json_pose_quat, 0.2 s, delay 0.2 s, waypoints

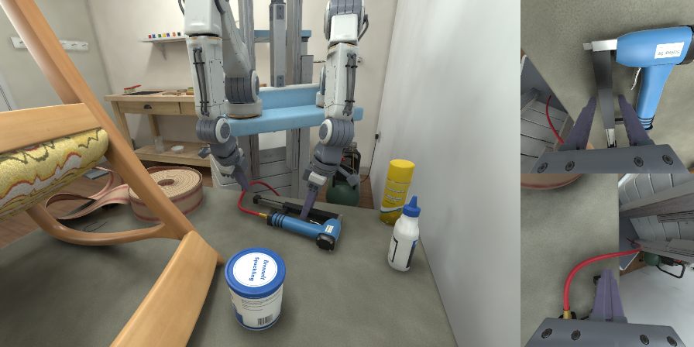R 458 -242 63, -33 37 -87, -58 65 50, 0. L 603 -102 23, -19 -17 -97, 67 -75 0, 41. Camera 1127 -414 417, -86 29 -41, 33 94 -4
{"right": {"position": [0.458, -0.242, 0.063], "rotation": [0.093, 0.343, -0.903, -0.242], "gripper": 0.000}, "left": {"position": [0.603, -0.102, 0.023], "rotation": [0.045, 0.926, 0.354, -0.122], "gripper": 0.041}}

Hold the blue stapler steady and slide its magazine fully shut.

{"right": {"position": [0.464, -0.235, 0.023], "rotation": [0.090, 0.344, -0.903, -0.241]}, "left": {"position": [0.602, -0.101, 0.022], "rotation": [0.045, 0.926, 0.354, -0.125], "gripper": 0.000}}
